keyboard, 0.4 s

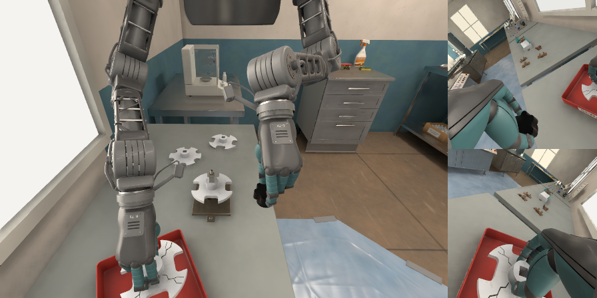R -142 431 217, -1 100 1, 14 1 -99, 31, tips 14 24 124, 23 69 125, 5 70 125, -10 43 55. L 83 287 283, 0 100 0, -9 0 100, 19, tips 15 -22 124, 15 -68 125, 7 -45 62, -10 -43 56. Base. Camera 1407, 0 55 83, 100 0 0

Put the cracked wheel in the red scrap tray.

R> a4 f4 s13 q1 x15 L> x15
